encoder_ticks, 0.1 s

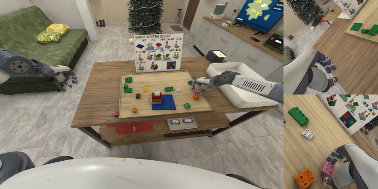R joints 90 58 -114 78 110 -31 -23, 632 -363 830, 0 0 -100, 85 52 0, 38, tips 15 20 124, 24 73 126, 6 74 125, -10 41 66, -21 39 59. L joints 62 95 -59 116 84 -56 15, 469 429 991, 0 0 -100, -99 17 0, 16, tips 15 -31 124, 24 -62 126, 6 -62 125, -10 -40 66, -22 -39 60. Torso joints 660. Base. Head 5 51. Camera 125 7 1365, 62 6 -78, 9 -100 0
3070,2708,751,2931,3298,1695,1788,38,15,20,124,24,73,126,6,74,125,-10,41,66,-21,39,59,2756,3127,1374,3373,3008,1416,2221,16,15,-31,124,24,-62,126,6,-62,125,-10,-40,66,-22,-39,60,660,0,0,2048,2106,2632

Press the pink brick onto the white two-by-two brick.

3069,2707,751,2932,3296,1697,1790,30,15,24,124,24,66,125,7,70,125,-10,41,66,-21,39,59,2756,3127,1374,3373,3008,1416,2221,16,15,-32,124,24,-62,126,6,-63,126,-10,-40,66,-21,-39,60,660,0,0,2048,2106,2632
